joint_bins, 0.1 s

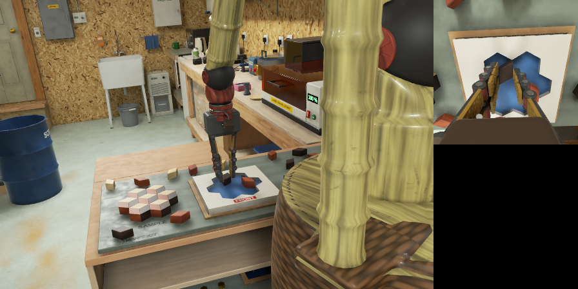R joints 6 28 35 92 0 24 12, 568 -58 60, 0 0 -100, -31 -95 0, 25. Torso joints 389. Base. Camera -221 449 499, 80 -49 -35, -55 -83 -7

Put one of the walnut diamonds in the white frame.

128 128 128 128 128 128 128 77 128 128 128 128
